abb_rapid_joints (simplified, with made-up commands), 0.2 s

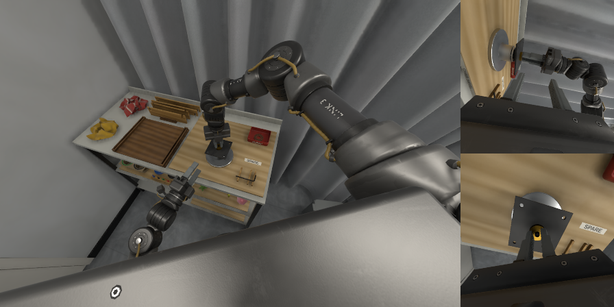R joints 92 -1 -127 70 -56 15 -13, 577 -63 111, 0 0 -100, -4 -100 0, 16. L joints -16 4 -11 115 -29 -7 -85, 443 51 156, 76 -65 0, 0 0 100, 50. Torso joints 871. Head -13 56. Camera 119 -16 714, 54 -13 -83, -23 -97 0
T_ROB_R: MoveAbsJ [92.5,-1.4,-126.8,69.6,-55.8,14.5,-13.2], v10, fine, tool0;
T_ROB_R: g_MoveTo 15.5;
T_ROB_L: MoveAbsJ [-15.8,4.5,-10.9,114.7,-28.7,-6.6,-85.0], v10, fine, tool0;
T_ROB_L: g_MoveTo 49.8;
Set_torso [870.7];
Set_head [-13.0,56.1];

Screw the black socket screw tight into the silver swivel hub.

T_ROB_R: MoveAbsJ [92.4,-1.5,-127.0,69.6,-55.6,14.4,-41.8], v10, fine, tool0;
T_ROB_L: MoveAbsJ [-15.8,4.4,-10.9,114.4,-28.7,-6.4,-85.2], v10, fine, tool0;
Set_torso [872.1];
Set_head [-12.9,56.0];
